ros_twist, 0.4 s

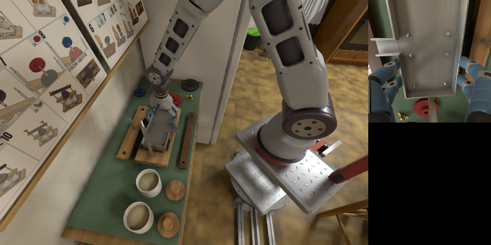R 576 -381 91, 5 -5 -100, 77 -64 7, 96, tips 18 -55 147, 18 57 147, -18 57 147, -18 -55 147. Base. Camera 742 96 688, -31 -53 -79, -86 51 0

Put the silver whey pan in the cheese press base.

twist: {linear: {x: -0.002, y: -0.004, z: -0.007}, angular: {x: 0.04, y: 0.00, z: 0.00}}
gripper: {position: 0.081}
thumb: {thumb_x: 0.000, thumb_y: 0.000, thumb_z: 0.000}
index: {index_x: 0.000, index_y: 0.000, index_z: 0.000}
middle: {middle_x: 0.000, middle_y: 0.000, middle_z: 0.000}
ring: {ring_x: 0.000, ring_y: 0.000, ring_z: 0.000}
cmd_vel: {linear: {x: 0.000, y: 0.000}, angular: {z: 0.000}}
